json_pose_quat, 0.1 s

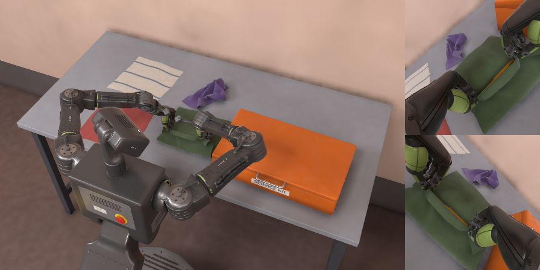R 525 -63 38, -11 1 -99, 97 23 -11, 0, tips 16 48 120, 21 61 125, 4 59 124, -12 57 122, -28 59 109. L 532 103 34, -14 -11 -98, -96 25 11, 0, tips 14 -38 124, 20 -50 125, 5 -50 126, -12 -47 122, -28 -49 110. Base. Camera -692 -670 1562, 60 30 -74, 42 -91 -2
{"right": {"position": [0.525, -0.063, 0.038], "rotation": [0.047, -0.620, -0.782, 0.030], "gripper": 0.000, "thumb": [0.016, 0.048, 0.120], "index": [0.021, 0.061, 0.125], "middle": [0.004, 0.059, 0.124], "ring": [-0.012, 0.057, 0.122], "little": [-0.028, 0.059, 0.109]}, "left": {"position": [0.532, 0.103, 0.034], "rotation": [0.090, 0.613, -0.785, 0.000], "gripper": 0.000, "thumb": [0.014, -0.038, 0.124], "index": [0.020, -0.050, 0.125], "middle": [0.005, -0.050, 0.126], "ring": [-0.012, -0.047, 0.122], "little": [-0.028, -0.049, 0.110]}, "base": [0.000, 0.000, 0.000]}

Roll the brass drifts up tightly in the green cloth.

{"right": {"position": [0.530, -0.062, 0.039], "thumb": [0.017, 0.061, 0.114], "index": [0.020, 0.048, 0.121], "middle": [0.005, 0.057, 0.123]}, "left": {"position": [0.537, 0.104, 0.036], "thumb": [0.018, -0.064, 0.113], "index": [0.019, -0.034, 0.118], "middle": [0.005, -0.043, 0.122], "little": [-0.028, -0.050, 0.110]}}
